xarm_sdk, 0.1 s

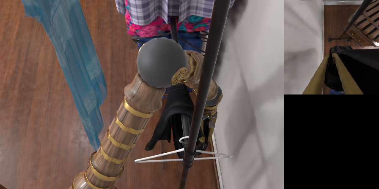R 695 -116 707, -9 -12 -99, -78 63 -1, 3. Camera 50 -354 2142, 38 37 -85, 65 -76 -5
arm.set_servo_cartesian([695.5, -115.5, 707.2, -179.5, -8.5, -129.1])
arm.set_gripper_position(18)

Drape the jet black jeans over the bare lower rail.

arm.set_servo_cartesian([695.3, -115.9, 707.0, -179.2, -9.1, -129.2])
arm.set_gripper_position(0)
